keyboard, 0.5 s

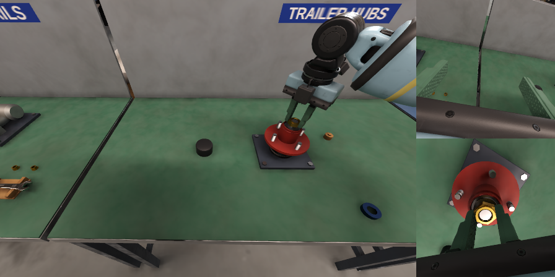R 250 288 361, 0 100 1, 66 1 -75, 29. L -441 41 132, 11 38 92, 99 -2 -11, 110. Base. Camera 430, 0 71 70, 100 0 0

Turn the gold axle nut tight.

R> d1 e62 x29
